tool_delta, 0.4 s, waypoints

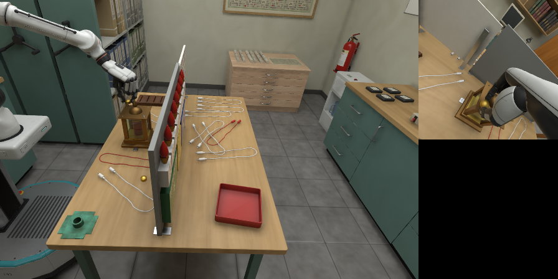R -374 543 1096, -1 100 -9, 100 1 1, 9, tips 22 45 176, 22 88 178, 10 64 89, -14 61 80, -31 59 73. Base. Camera 753, 3 57 82, 100 -6 0

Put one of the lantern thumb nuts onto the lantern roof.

R500499503500500500491t501512497i502488497m500500500r500500500l501500501 B500500500
